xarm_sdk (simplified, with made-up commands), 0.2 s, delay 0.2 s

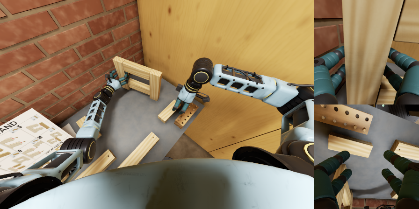R 384 -160 973, 0 17 -99, -84 53 9, 55, tips 19 -36 131, 19 36 131, -19 36 131, -19 -36 131. L 699 146 930, 86 -51 0, -51 -86 3, 56, tips 18 36 130, 19 -37 131, -19 -40 131, -19 33 131. Base. Camera 123 -9 1450, 51 -7 -86, -13 -99 0
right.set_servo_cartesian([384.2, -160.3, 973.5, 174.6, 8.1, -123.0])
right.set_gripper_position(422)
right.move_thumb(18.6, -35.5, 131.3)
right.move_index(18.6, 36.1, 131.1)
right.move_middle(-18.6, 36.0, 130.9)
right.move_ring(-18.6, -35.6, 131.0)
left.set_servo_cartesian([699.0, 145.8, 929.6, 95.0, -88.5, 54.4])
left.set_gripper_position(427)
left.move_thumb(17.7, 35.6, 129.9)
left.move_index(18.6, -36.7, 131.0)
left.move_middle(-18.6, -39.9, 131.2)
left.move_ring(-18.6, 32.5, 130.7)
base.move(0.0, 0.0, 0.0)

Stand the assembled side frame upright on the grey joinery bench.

right.set_servo_cartesian([383.7, -160.3, 973.7, 174.6, 8.1, -123.0])
right.set_gripper_position(425)
right.move_thumb(18.6, -35.8, 131.3)
right.move_index(18.6, 36.3, 131.4)
right.move_middle(-18.6, 35.7, 131.5)
right.move_ring(-18.6, -35.9, 131.2)
left.set_servo_cartesian([703.6, 154.7, 911.2, 119.3, -89.4, 30.1])
left.set_gripper_position(312)
left.move_thumb(19.1, 16.0, 125.8)
left.move_index(17.6, -10.3, 125.0)
left.move_middle(-19.6, -9.8, 125.2)
left.move_ring(-19.6, 5.6, 123.7)
base.move(0.0, -0.1, 0.0)
